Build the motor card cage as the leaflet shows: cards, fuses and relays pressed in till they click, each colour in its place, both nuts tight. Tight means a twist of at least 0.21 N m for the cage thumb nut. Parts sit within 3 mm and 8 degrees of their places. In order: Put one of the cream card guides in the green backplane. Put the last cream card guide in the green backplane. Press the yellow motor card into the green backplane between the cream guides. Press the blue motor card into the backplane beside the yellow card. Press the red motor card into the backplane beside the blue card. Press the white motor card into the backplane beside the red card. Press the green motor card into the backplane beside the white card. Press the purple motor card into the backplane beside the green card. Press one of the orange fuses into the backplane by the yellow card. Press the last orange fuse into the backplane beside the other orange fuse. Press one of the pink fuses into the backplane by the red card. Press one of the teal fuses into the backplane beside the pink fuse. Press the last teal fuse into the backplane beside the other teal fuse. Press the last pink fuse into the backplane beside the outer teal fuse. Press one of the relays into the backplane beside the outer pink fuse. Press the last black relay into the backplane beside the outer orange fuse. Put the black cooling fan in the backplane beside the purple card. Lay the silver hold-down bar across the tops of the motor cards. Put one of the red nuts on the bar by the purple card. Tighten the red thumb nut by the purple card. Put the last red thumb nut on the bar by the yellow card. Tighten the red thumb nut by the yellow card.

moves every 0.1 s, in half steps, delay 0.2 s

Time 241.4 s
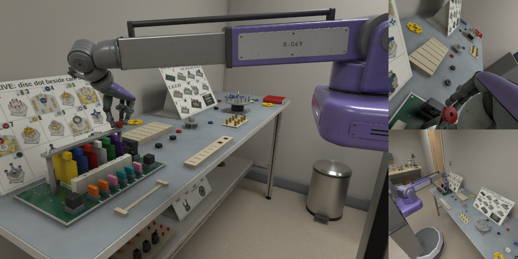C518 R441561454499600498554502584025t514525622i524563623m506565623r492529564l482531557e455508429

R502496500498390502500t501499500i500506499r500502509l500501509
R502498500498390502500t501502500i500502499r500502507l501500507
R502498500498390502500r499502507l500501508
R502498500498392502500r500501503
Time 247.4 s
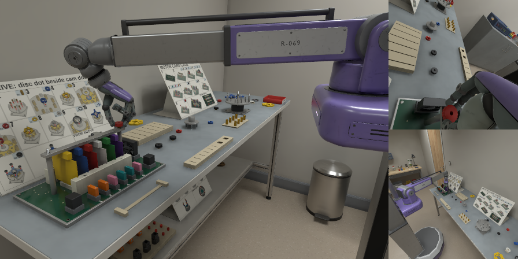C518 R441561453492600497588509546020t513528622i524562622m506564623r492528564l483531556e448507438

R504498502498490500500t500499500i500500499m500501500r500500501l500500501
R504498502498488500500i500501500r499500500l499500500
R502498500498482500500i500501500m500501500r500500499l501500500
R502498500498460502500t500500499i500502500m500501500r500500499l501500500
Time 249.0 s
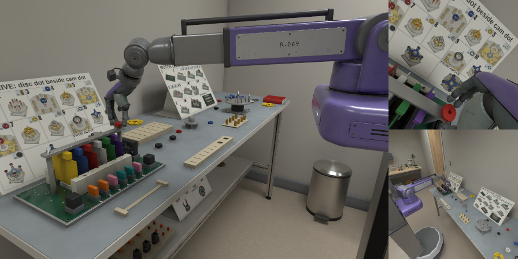C518 R441561453509599495416510553034t515523622i524572623m506572623r492530576l482531568e486506440

R502496500498388504500l500501502
R502496500498388504500
R502496500498388502500
R502496500498386502500
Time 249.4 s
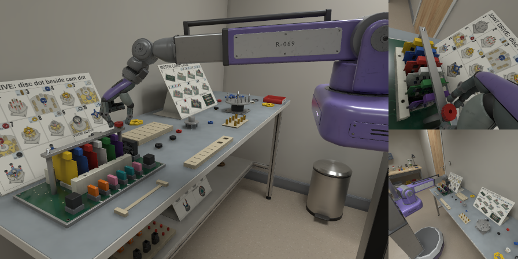C518 R441561453509600505408510461034t515523622i524572623m506572623r491531578l482532570e485506459

R500496498496386499500
R502496500496388499500
R502496500498388500500
R504498501498386498500
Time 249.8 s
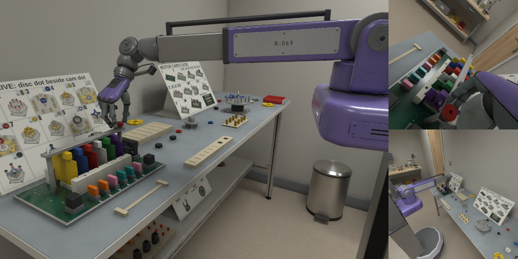C518 R441561453503600509459510409034t515523622i524572623m506572623r491531578l482532570e474506467

R504500502498386498500
R502500502498388498500
R502500500500394498500
R502498500500432498500
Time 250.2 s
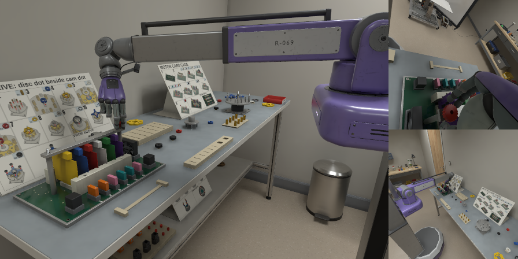C518 R441561453495600508541509409034t515523622i524572623m506572623r491531578l482532570e456506468

hold
hold
hold
R502498500500504500500t500503500i500497500m501496500
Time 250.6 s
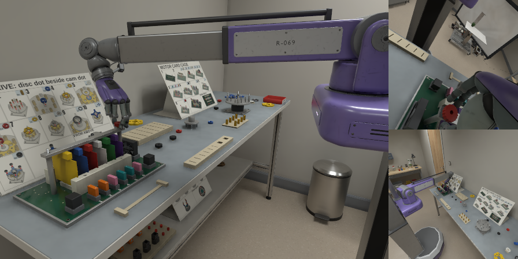C518 R441561453493600506573509433034t515523622i524572623m506572623r491531578l482532570e447507461

R502498500500510500500t500505500i500495500m501494500
R502498500500512500500i500495500m500494500
R504498501500512500500t500504500i500495500m500494500
R504498501500512500500t500501500i500495500m500499499
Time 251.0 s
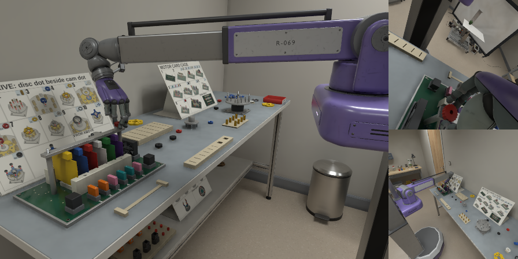C518 R441561453494600506569509429026t515527622i524567623m507567623r491531578l482532570e447507462

R502498500500518502500t500499500i500495499
R502498502500540502500i499495499
R502498502498564500500t501507499i499497500m499494499r500500499l501500500
R500498500498586500500t502514496i498494499m499491498r501499496l501499497
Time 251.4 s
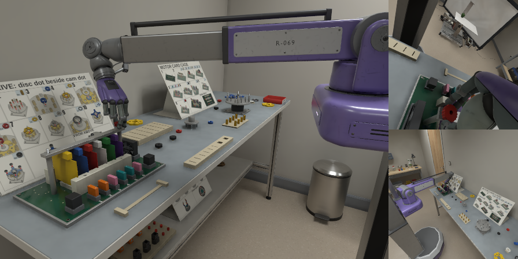C518 R441561453495600507560509420024t514526622i525564623m507566623r491531578l482532570e448507463

R498498500500602502500t502519494i498491498m499489497l502499496
R498498502500610502500m500489496r500499496
R500498502500610502500i498490497m500490496r500499496l502500496
R499498504500612502500r500499496l501499496
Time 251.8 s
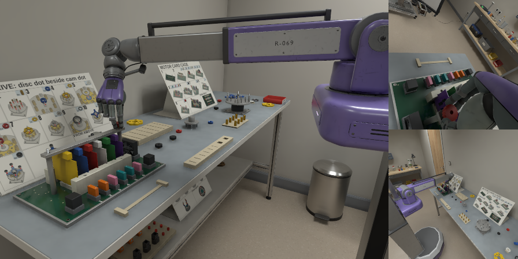C518 R441561453501600509496509400020t516529622i524563623m506565623r492530575l483531567e460507469

R499498504500612502500r500499496l501499496
R499498504500610500500t500516494r500499496l501499496
R499496506500612500500r500499496l501500497
R501496506502610502500r500499496l500500497
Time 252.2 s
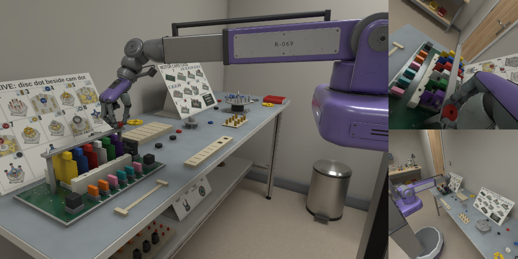C518 R441561453508600504417509445020t516529622i524563623m506564623r492529571l484530561e482507462

R501498504502610502500r500499496
R503498504502610500500
R503498504500610500500t499516495r500500497l500501499
R503498504500612500500
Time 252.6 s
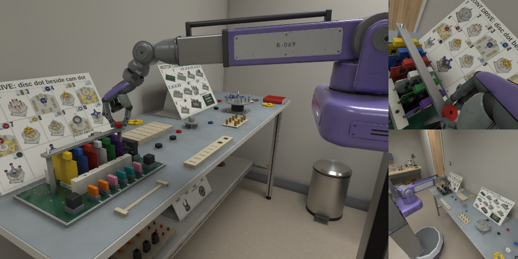C518 R441561453509600498402509515020t516529622i524563623m506564623r492528567l483530558e489507451

R503496504502610498500
R505496505502612498500t498517494r500501498
R505498505500612498500
R505498505500614498500
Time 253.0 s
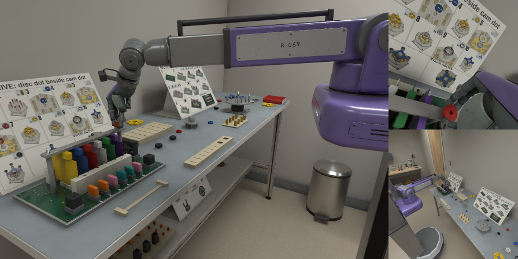C518 R441561453504600491455509589020t516528622i524563623m506564623r492528565l483531557e480506434

R508496503500612498500
R508496503500610498500i499492498m500492497r500500498
R506498501498610498500
R506498501498612498500
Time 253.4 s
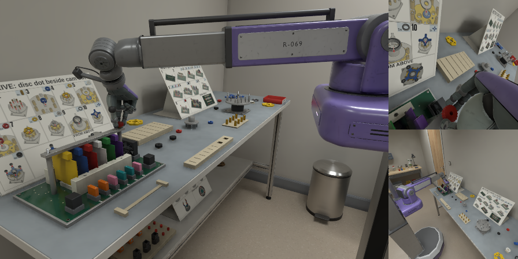C518 R441561454496600491527509596020t515528622i524562622m506563623r492529565l483531557e467507430

R506496499498606498500
R504496499498566498500
R504496501496522498500
hold
